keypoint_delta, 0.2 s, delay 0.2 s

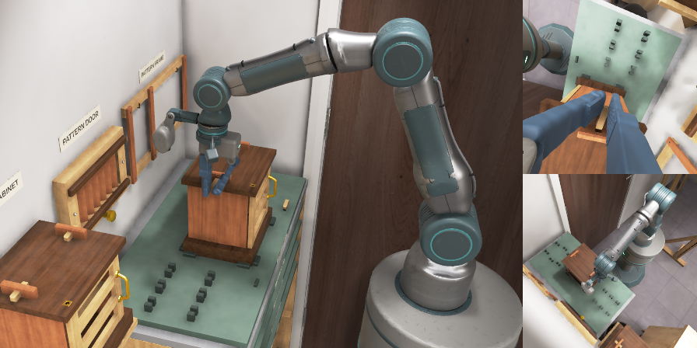R -83 725 1116, -4 100 1, -97 -4 22, 9. Base. Camera 967, 2 52 85, 100 -5 0

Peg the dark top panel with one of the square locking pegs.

R503500501487499504503499500 B500500500
